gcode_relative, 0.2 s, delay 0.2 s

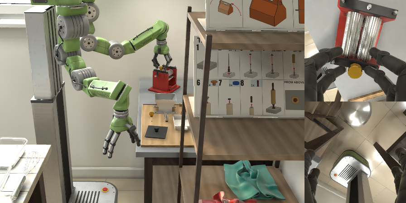R 315 -493 87, 0 0 -100, -76 -65 0, 126, tips 18 -74 147, 18 74 147, -18 74 147, -18 -74 147. L 503 374 171, 5 12 -99, 94 -35 0, 42, tips 18 30 146, 18 -28 147, -18 -25 147, -18 25 146. Base. Camera 429 -1801 869, 1 92 -40, 100 0 2

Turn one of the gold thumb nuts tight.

T2 G91 G1 X-6.9 Y0.1 Z0.7 A0.1 B0.1 C22.2 S41.1
T2 M100 (thumb) 0.0 -1.3 -0.1
T2 M100 (index) 0.0 0.9 0.2
T2 M100 (middle) 0.0 1.0 0.1
T2 M100 (ring) 0.0 -1.2 -0.2
